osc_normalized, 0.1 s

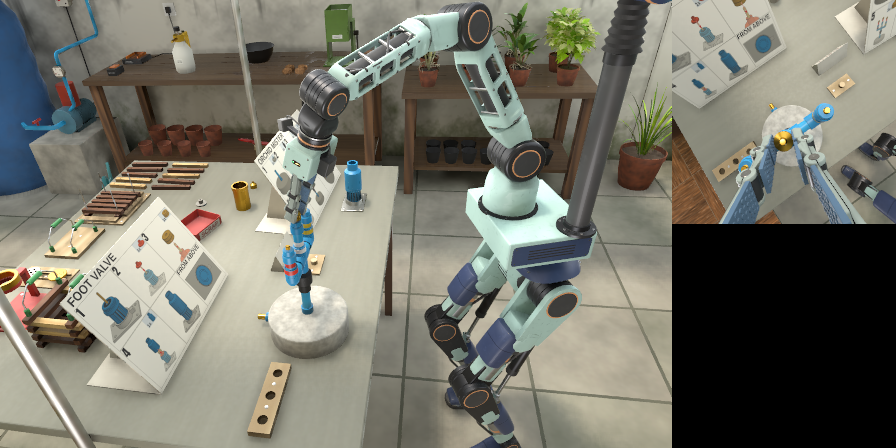R 581 128 363, 26 -22 -94, -63 -77 0, 23. Base. Camera 591 1016 915, -9 -82 -56, -99 15 -6

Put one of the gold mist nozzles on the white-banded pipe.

[0.003, 0.003, 0.000, -0.003, -0.004, -0.180, 0.80, 0.000, 0.000, 0.000]
